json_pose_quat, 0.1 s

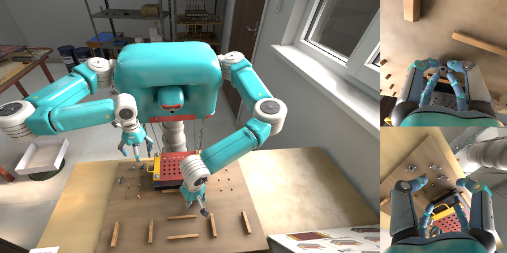R 292 -145 126, 0 0 -100, -13 99 0, 74, tips 0 -47 124, 40 0 124, 0 40 124, -40 0 124. L 459 50 31, -12 0 -99, 87 -49 -10, 24, tips 0 19 123, 19 0 123, 0 -18 123, -18 0 123. Base. Camera 767 -1 671, -73 10 -67, 12 99 1
{"right": {"position": [0.292, -0.145, 0.126], "rotation": [0.001, 0.067, -0.998, 0.001], "gripper": 0.074, "thumb": [0.000, -0.047, 0.124], "index": [0.040, 0.000, 0.124], "middle": [0.000, 0.040, 0.124], "ring": [-0.040, 0.000, 0.124]}, "left": {"position": [0.459, 0.050, 0.031], "rotation": [0.031, -0.862, -0.504, 0.050], "gripper": 0.024, "thumb": [0.000, 0.019, 0.123], "index": [0.019, 0.000, 0.123], "middle": [0.000, -0.018, 0.123], "ring": [-0.018, 0.000, 0.123]}, "base": [0.000, 0.000, 0.000]}

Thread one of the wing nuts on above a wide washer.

{"right": {"position": [0.292, -0.147, 0.109], "rotation": [0.001, 0.087, -0.996, 0.004], "gripper": 0.056, "thumb": [0.000, -0.039, 0.124], "index": [0.027, 0.000, 0.124], "middle": [0.000, 0.028, 0.124], "ring": [-0.027, 0.000, 0.124]}, "left": {"gripper": 0.023, "ring": [-0.018, 0.000, 0.122]}}
